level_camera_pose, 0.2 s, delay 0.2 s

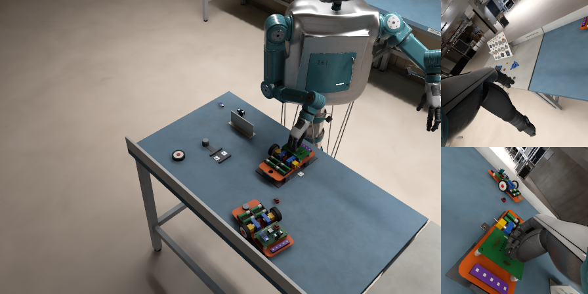R 325 1313 1362, -1 100 -3, -74 -3 -67, 11, tips 15 34 125, 24 59 126, 7 60 125. L 772 1062 1261, 0 100 0, -4 0 100, 96, tips 15 12 123, 21 -106 124, 4 -106 125. Base. Camera 1389, 0 69 72, 100 0 0
R581828591499600497426497433011t500500500i500500500m500500500 L693765565500600500496500600096t500500500i500500500m500500500 B500500500

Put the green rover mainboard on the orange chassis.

R581830591499600497426497433000t503517494i498492497m499494497
